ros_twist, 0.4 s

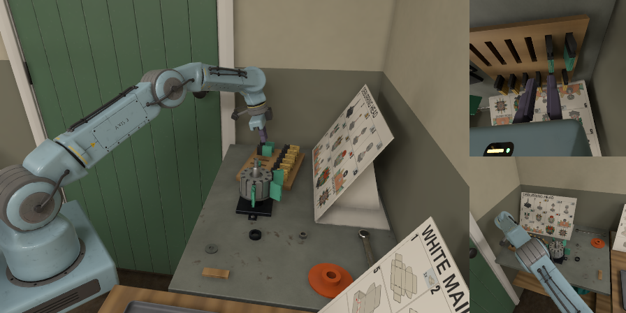R 786 77 97, 16 -20 -97, 76 65 0, 18. Camera 63 -749 606, 52 71 -47, 81 -59 -1

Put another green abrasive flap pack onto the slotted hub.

twist: {linear: {x: 0.023, y: 0.026, z: -0.031}, angular: {x: -0.03, y: -0.02, z: -0.26}}
gripper: {position: 0.018}
